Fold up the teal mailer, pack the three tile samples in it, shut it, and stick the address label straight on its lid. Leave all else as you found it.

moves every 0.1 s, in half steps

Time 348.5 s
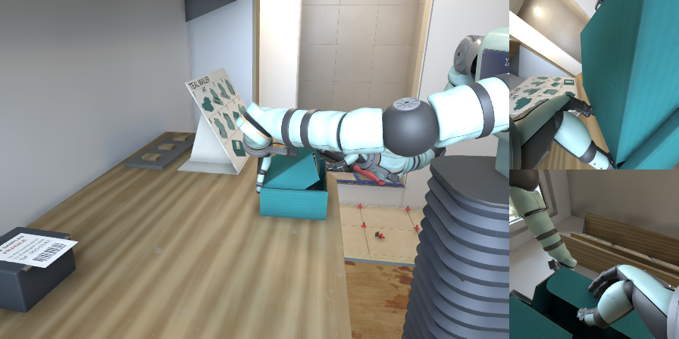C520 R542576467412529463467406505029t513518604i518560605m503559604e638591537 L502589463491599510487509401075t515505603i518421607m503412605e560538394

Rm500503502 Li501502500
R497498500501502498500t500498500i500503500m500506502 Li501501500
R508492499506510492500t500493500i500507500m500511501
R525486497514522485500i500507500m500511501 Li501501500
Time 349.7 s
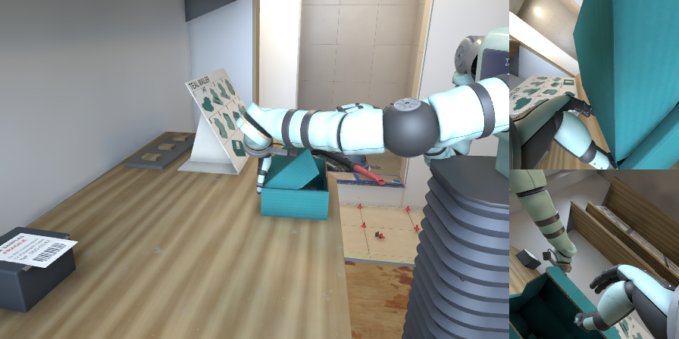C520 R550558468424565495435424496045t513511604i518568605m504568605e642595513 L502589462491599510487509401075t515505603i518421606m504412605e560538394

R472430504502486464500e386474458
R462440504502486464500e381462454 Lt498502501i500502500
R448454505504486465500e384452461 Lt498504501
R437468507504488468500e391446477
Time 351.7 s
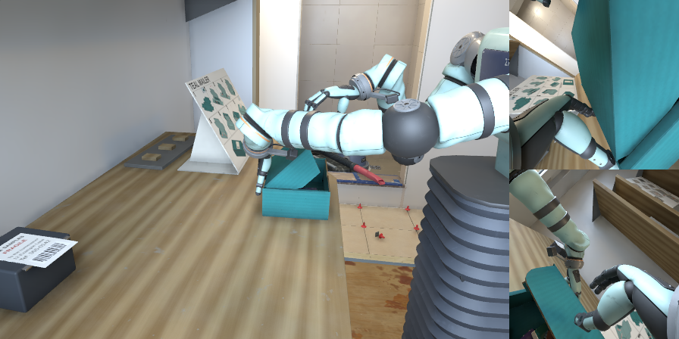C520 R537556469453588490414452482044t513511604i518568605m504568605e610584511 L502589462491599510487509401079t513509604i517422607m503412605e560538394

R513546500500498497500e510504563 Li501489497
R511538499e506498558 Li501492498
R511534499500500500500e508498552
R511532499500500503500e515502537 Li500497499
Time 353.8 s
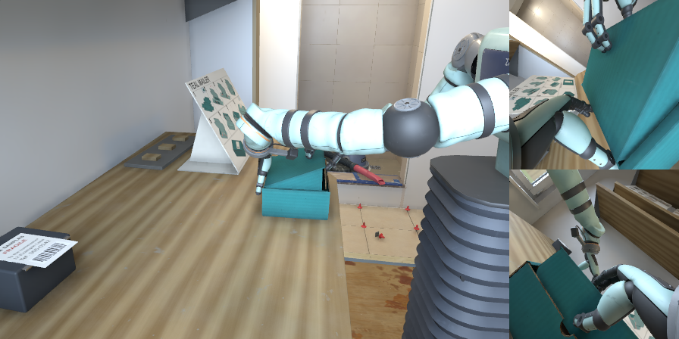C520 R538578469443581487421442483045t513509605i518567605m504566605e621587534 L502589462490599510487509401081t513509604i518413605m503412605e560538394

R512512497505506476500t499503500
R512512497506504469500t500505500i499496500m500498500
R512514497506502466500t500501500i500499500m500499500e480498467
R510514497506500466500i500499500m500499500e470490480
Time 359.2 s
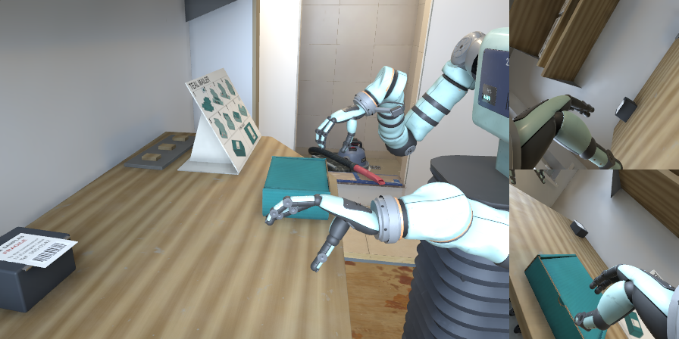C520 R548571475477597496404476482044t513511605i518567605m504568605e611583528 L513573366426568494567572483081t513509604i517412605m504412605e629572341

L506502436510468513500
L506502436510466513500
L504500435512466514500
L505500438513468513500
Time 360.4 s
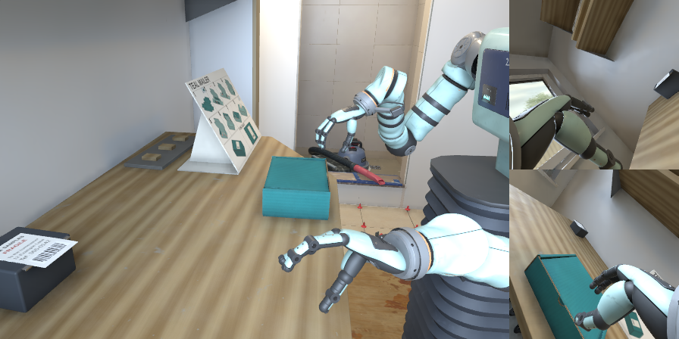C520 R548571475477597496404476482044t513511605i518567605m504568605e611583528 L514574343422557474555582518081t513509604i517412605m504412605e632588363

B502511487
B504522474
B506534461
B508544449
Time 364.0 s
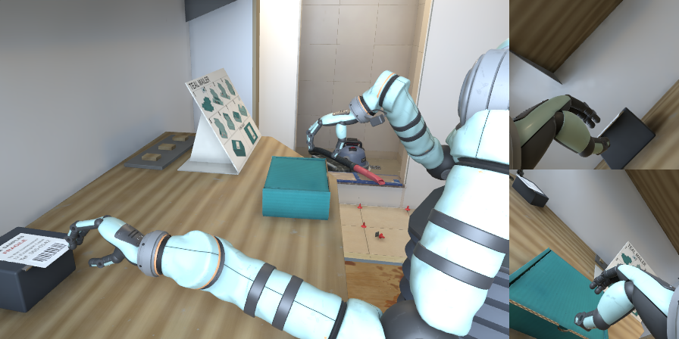C520 R540571469478597509410476536044t513511605i518567605m504568605e621583480 L433584376420558519556582486027t513480604i518440605m504440605e547589336

L503494502
hold
hold
hold
L486498505
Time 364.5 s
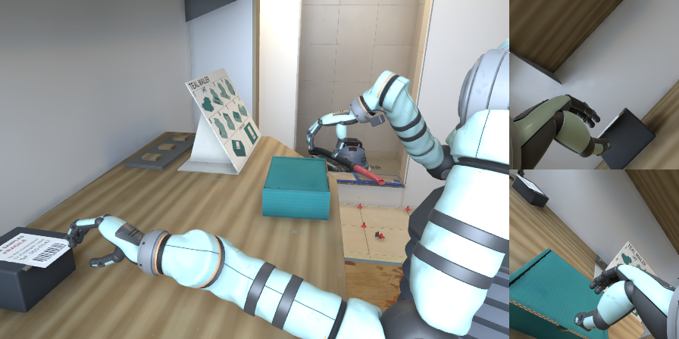C520 R540571469478597509410476536044t513511605i518567605m504568605e621583480 L433584376420558519556582486029t513481605i518440605m504439605e547589336

L470498507
L463498509
L464498510
L465498509
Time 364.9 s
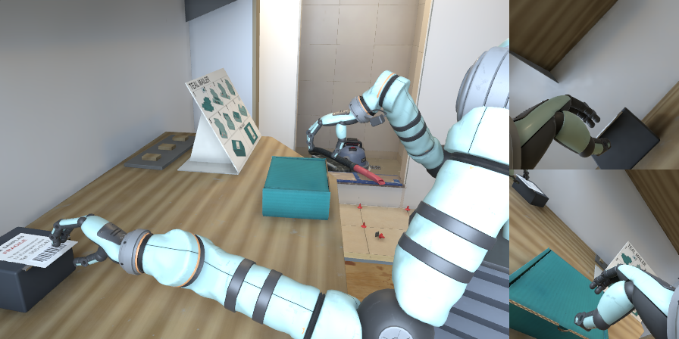C520 R540571469478597509410476536044t513511605i518567605m504568605e621583480 L424584378420557519556582486029t513482605i518440605m504439605e540587340

L468498508
L481496505
hold
hold
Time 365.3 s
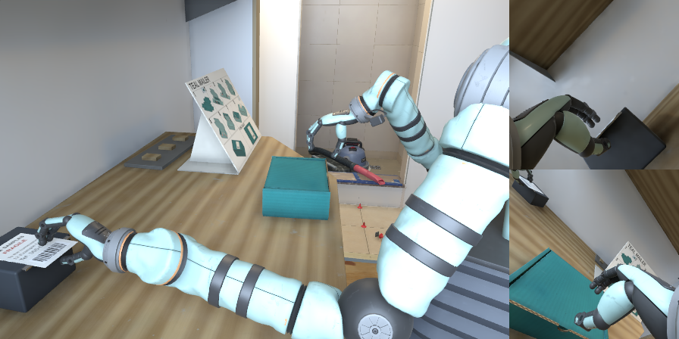C520 R540571469478597509410476536044t513511605i518567605m504568605e621583480 L419585379420557519556582486029t513482605i518440605m504439605e536585342

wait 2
Lt500497500i500503500m500502500
Lt500494500i500505500m500504500
Li500506500m500504500
Lt500495500i500506500m500504500
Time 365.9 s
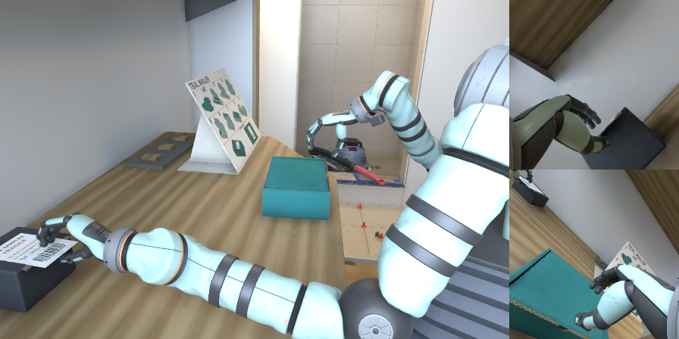C520 R540571469478597509410476536044t513511605i518567605m504568605e621583480 L420585379420558519556582486021t513477605i518444606m504442605e536585342

Lt500496500i500506500m500504500
Lt500495500i500506500m500504500
Lt500495500i500506500m500504500
Lt500495500i500506500m500504501
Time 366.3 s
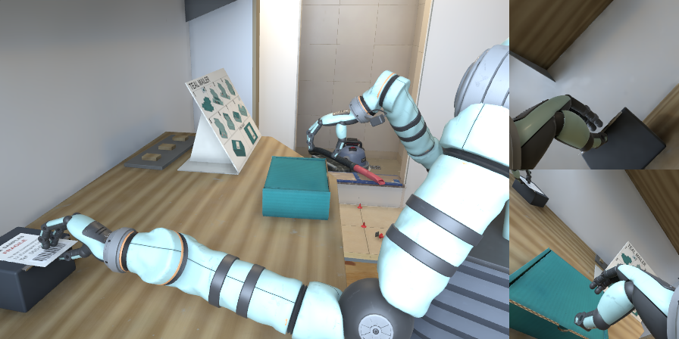C520 R540571469478597509410476536044t513511605i518567605m504568605e621583480 L420585379420558519556582486010t513472605i518451606m504447605e536585342

Lt500495500i500506500m500504501
Lt500495500i500506500m500505500
Li500502499m500506499
Lt500500499m500506500
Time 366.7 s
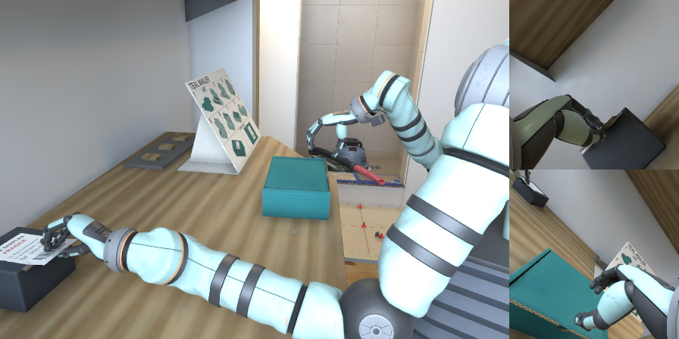C520 R540571469478597509410476536044t513511605i518567605m504568605e621583480 L420584379420557519556582486002t513468605i518455606m504453605e536585342

Lm500505500
Lt500494498i500507498m500500499
Lt501487497i499509497m500500499
Lt501482495i499511496m500502498
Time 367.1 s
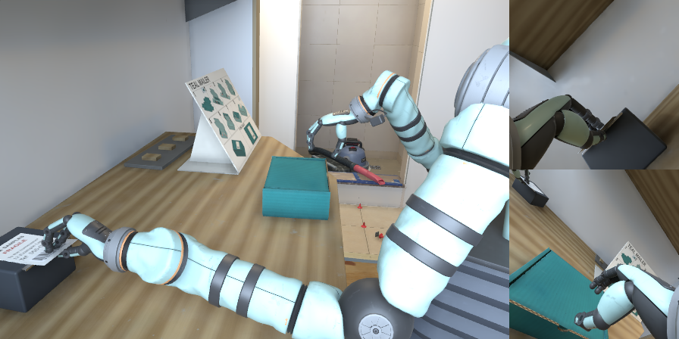C520 R540571469478597509410476536044t513511605i518567605m504568605e621583480 L420584379420557519556582487000t513468605i518456606m504455605e536585342

Lt501484494i498513495m500503498
Lt501486495m500504498
Lt501487495
hold
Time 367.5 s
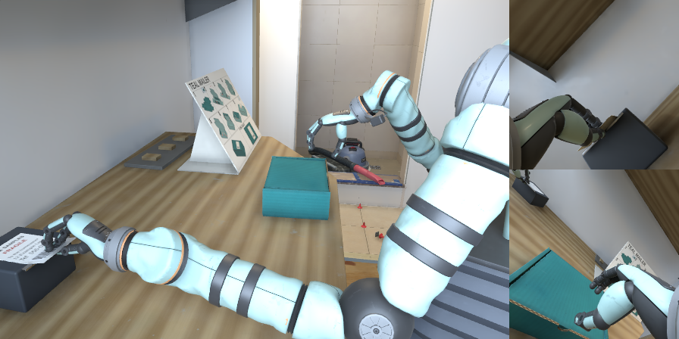C520 R540571469478597509410476536044t513511605i518567605m504568605e621583480 L420584379420557519555582487000t513465604i518456606m503455605e536585342

hold
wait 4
L504494501
L506486499
L508478499
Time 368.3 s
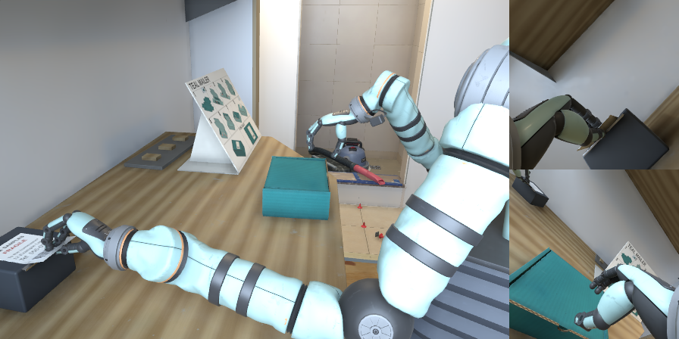C520 R540571469478597509410476536044t513511605i518567605m504568605e621583480 L420583379420557519556582487000t513465604i518457606m503456605e536585341

L514468498
L521460496
L521454496500502503500
L522446494501502506500
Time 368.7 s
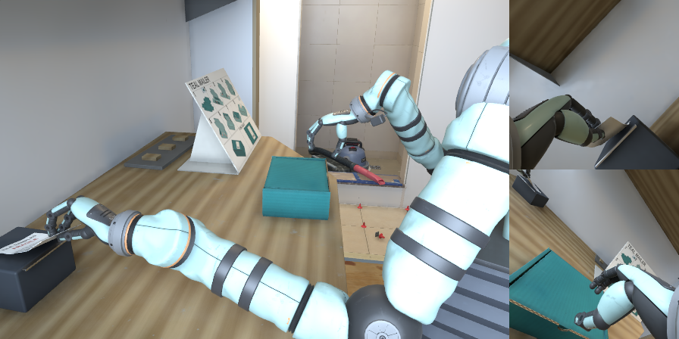C520 R540571469478597509410476536044t513511605i518567605m504568605e622583480 L422577378420557519556582486000t512466604i518459605m503455605e536584337

L525436494502500507500
L530426493503500510500
L535424491503500512500
L524448495
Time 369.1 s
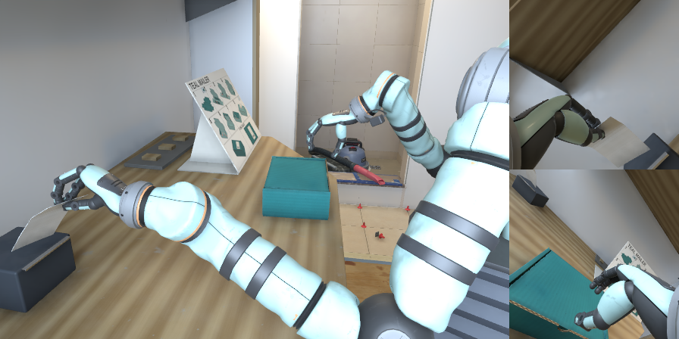C520 R540571469478597509410476536044t513511605i518567605m504568605e621583480 L429561377416551520550586488000t512466604i518459605m503455605e538584332

hold
hold
hold
L503496500
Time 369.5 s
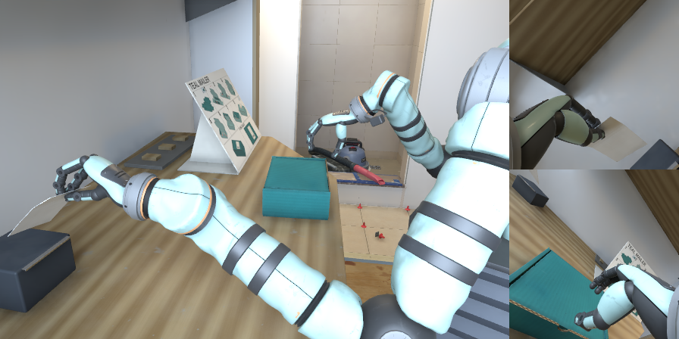C520 R540571469478597509410476536044t513511605i518567605m504568605e621583480 L429559377416550520549586488000t512466604i518459605m503455605e538584332

Lt503487495m500504498
R500496507501492498500 L520492507496504495500e497490478
R491496521502478497500 L547486524489512484500e493476447
R488494531502470494500 L566482533484516478500e488466437
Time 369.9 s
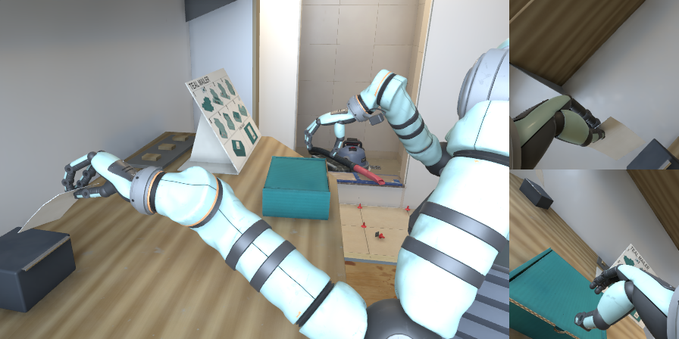C520 R539571471479597509407477529044t513511605i518567605m504568605e622581484 L434558379420555522553583483000t512466604i518459605m503455605e538581327

R489494534502466494500 L572482538483518477500
R489494534502466494500 L572484538482520474500
R486492535504466495500 L572486538482520474500
R486494535504466495500 L570490536482520474500
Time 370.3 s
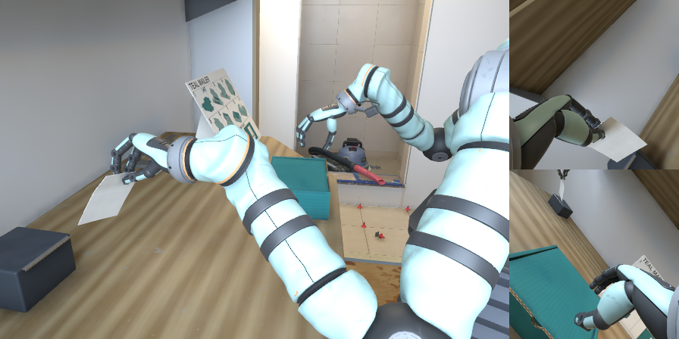C520 R536571477482598506402482507044t513511605i518567605m504568605e623574495 L448556386433570524562571467000t512466604i518459605m503455605e534574317

R487494533502466494500 L570496536481520473500
R487492533502466494500 L572502538481520473500
R487494533505468494500 L572504538482520474500
R487494533505468494500 L569506538484518472500
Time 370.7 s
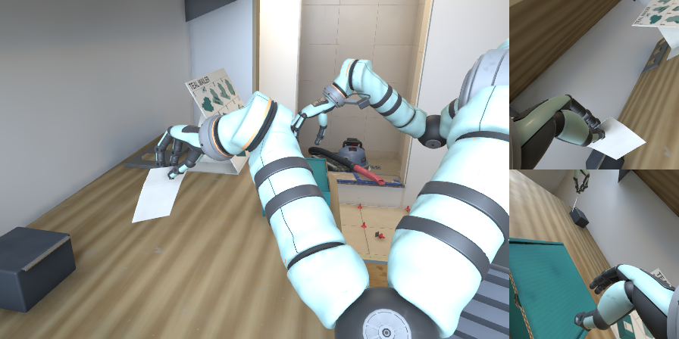C520 R532570486486599504403487477044t513511605i518567605m504568605e621567501 L466557396454586521569550447000t512466604i518459605m503455605e528567315

R487494533502466494500 L569508538484518472500
R486494535502466494500 L570512536482520474500
R487494533504466495500e471472508 L572518538481520473500
R487494530504468495500e466472504 L571524539481520473500
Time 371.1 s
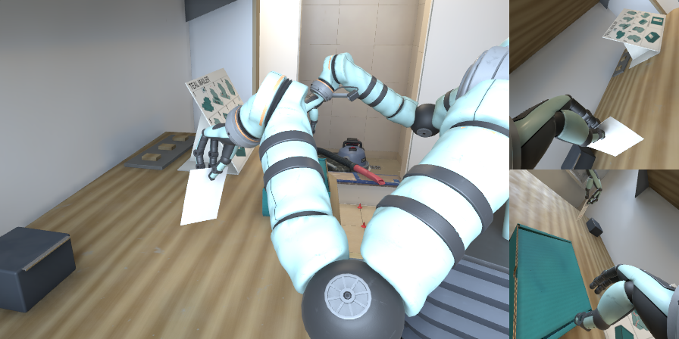C520 R529569492490599503411492456044t513511605i518567605m504568605e617560505 L479561403471595515569531434000t512466604i518459605m503455605e520561318

R486494532503468492500e464466505 L571526539484520472500
R487492533503466492500 L569528538484518472500t504486495i499510496
R487492533505466494500 L569530538482518474500
R490494523504474495500 L555522530486516479500
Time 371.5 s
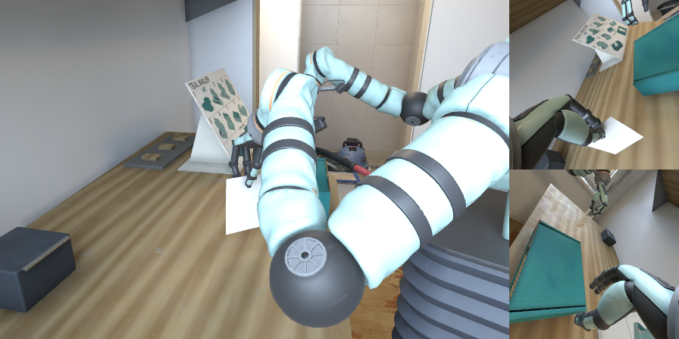C520 R525568501494600504427498432044t513511605i518567605m504568605e609552506 L497569412495600502562505421000t513466605i519459605m503455605e513558325

R497496510 L529508515
hold
L503494500501500498500
hold
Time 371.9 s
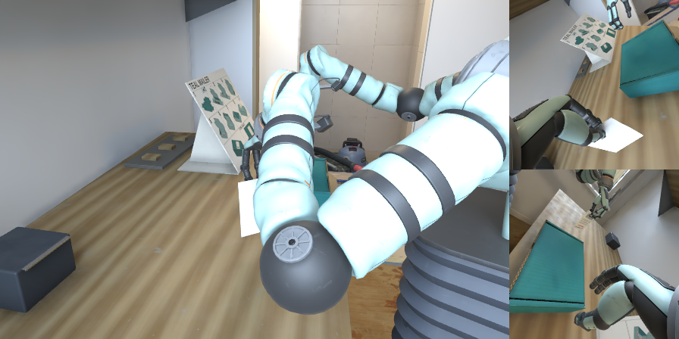C520 R524568502495600504431500428044t513511605i518567605m504568605e607550506 L500570414500600500559500419000t513466605i520459605m503455605e511557327

hold
L502498501 B500497503
B499489512
B497478524
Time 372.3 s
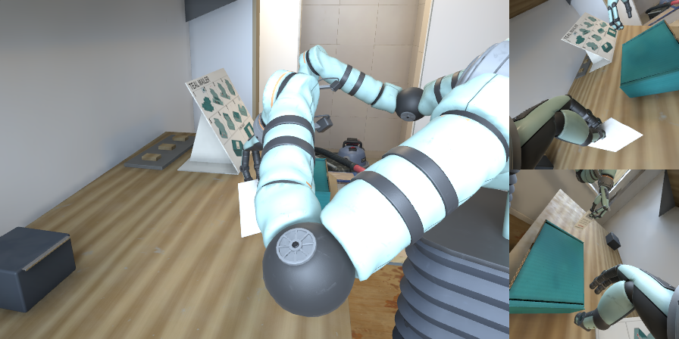C520 R523568502495600504431500428044t513511605i518567605m504568605e607550507 L500570413500600500559500420000t513466605i520459605m503455605e514557327

B496466536
B496456546
Li496511495m501505497 B495448555
B495442561
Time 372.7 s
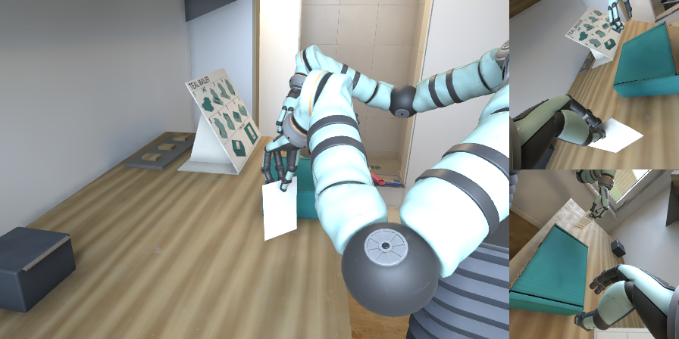C520 R523568502494600503442500418044t513511605i518567605m504568605e604551518 L513570411500600500570500429000t513466605i521460605m503455605e536557328

B495438566
B495437567
B495437566
B495440563
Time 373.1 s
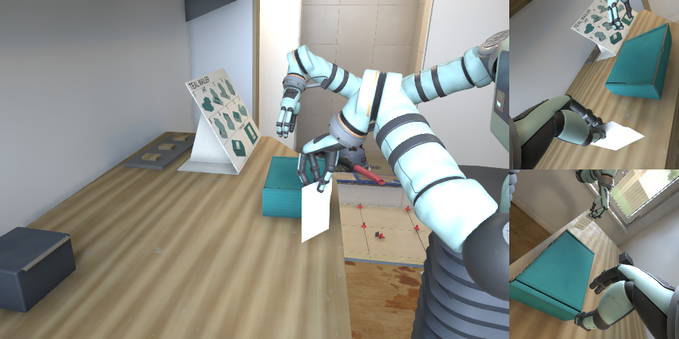C520 R521568501494600502458500409044t513511605i518567605m504568605e597550534 L527570410500600500582500443000t513467605i522461605m504455605e570557333

B496446557
Lt504485494 B496454549
B496464538
B497475527
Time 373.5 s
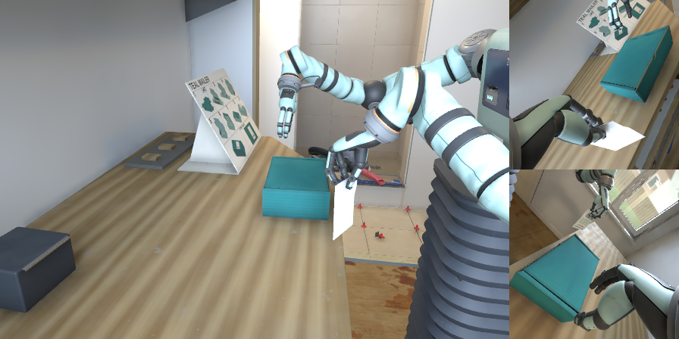C520 R520568502494600501474499403044t513511605i518567605m504568605e590550544 L542570413500600499591500458000t514467605i522461605m504455605e594557342

B499487515
hold
hold
hold
